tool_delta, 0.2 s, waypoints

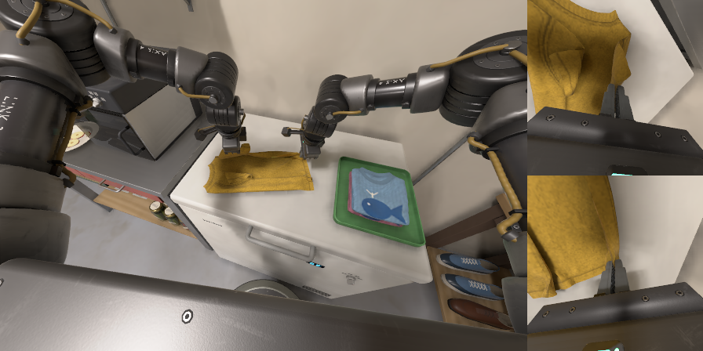R 151 482 484, -3 93 36, -6 -36 93, 3. L -100 434 461, -2 93 35, -6 -36 93, 4. Base. Camera 524, 0 79 61, 100 0 0

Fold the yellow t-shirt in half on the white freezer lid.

R499491501493500500497 L499476502493500500502 B500500500
